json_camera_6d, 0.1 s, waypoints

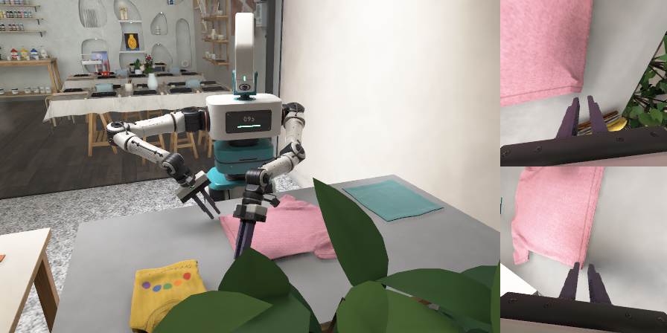R -140 182 1284, 52 76 40, -79 60 -10, 20. L -30 284 1030, -21 96 -21, 53 -7 -84, 20. Base. Camera 1478, 0 -92 -38
{"right": {"position": [-0.140, 0.182, 1.284], "rotation": [0.319, 0.263, -0.910, -0.793, 0.600, -0.104], "gripper": 0.020}, "left": {"position": [-0.030, 0.284, 1.030], "rotation": [0.822, 0.284, 0.494, 0.531, -0.067, -0.845], "gripper": 0.020}, "base": [0.000, 0.000, 0.000]}

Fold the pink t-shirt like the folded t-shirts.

{"right": {"position": [-0.148, 0.174, 1.279], "rotation": [0.363, 0.242, -0.900, -0.790, 0.592, -0.159], "gripper": 0.023}, "left": {"position": [-0.036, 0.262, 1.032], "rotation": [0.879, 0.256, 0.403, 0.435, -0.080, -0.897], "gripper": 0.023}, "base": [0.000, 0.000, 0.000]}
